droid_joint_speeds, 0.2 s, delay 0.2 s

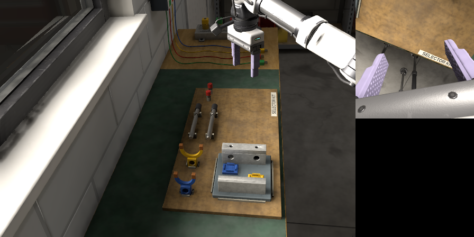R joints -74 112 67 107 62 104 98, 644 105 226, 0 0 -100, 65 -76 0, 79. Torso joints 543. Camera 548 1147 782, 24 -79 -57, -97 -23 -9

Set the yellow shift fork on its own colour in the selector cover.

[0.01, -0.03, 0.25, -0.33, 0.15, -0.09, -0.31, 0.28, 0.000]
